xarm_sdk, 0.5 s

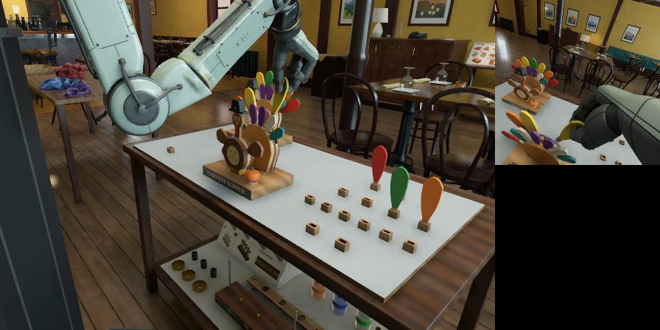R 442 337 284, -22 27 -94, 76 64 1, 1, tips 19 47 148, 30 67 149, 7 66 150, -14 51 67. Base. Camera 370 -538 420, -2 93 -38, 100 2 1
arm.set_servo_cartesian([441.7, 336.9, 283.6, 179.3, -20.4, 130.4])
arm.set_gripper_position(4)
arm.move_thumb(19.1, 46.6, 148.4)
arm.move_index(30.2, 66.9, 149.5)
arm.move_middle(7.5, 65.6, 150.0)
arm.move_ring(-14.2, 51.4, 67.2)
base.move(0.0, 0.0, 0.0)

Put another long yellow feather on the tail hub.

arm.set_servo_cartesian([435.4, 339.8, 270.1, 179.6, -21.1, 130.8])
arm.set_gripper_position(0)
arm.move_thumb(20.4, 64.7, 141.5)
arm.move_index(28.7, 58.4, 146.1)
arm.move_middle(6.9, 55.9, 145.1)
arm.move_ring(-14.2, 51.4, 67.1)
